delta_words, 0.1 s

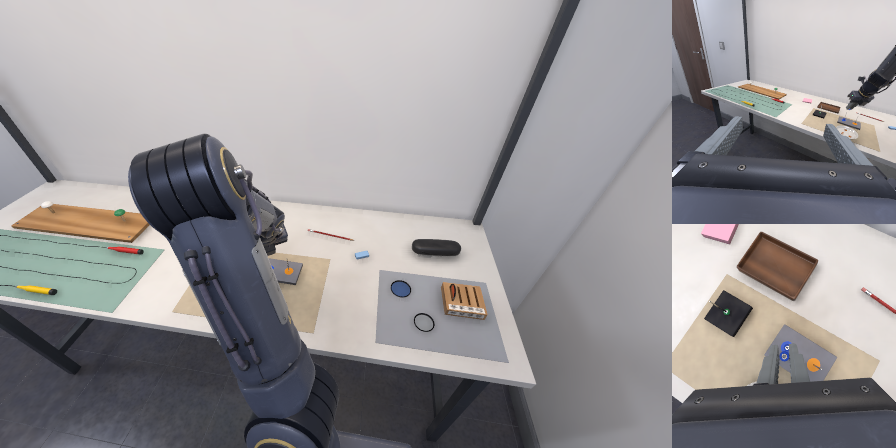R -204 596 570, -22 88 42, 89 1 45, 13. L -411 405 -52, -33 13 94, 94 1 33, 110. Camera 1509, 0 66 75, 100 0 0

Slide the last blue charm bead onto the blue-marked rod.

R left 2 down 9 away 8 cw 6 close 5 L near 1 tipaway 0
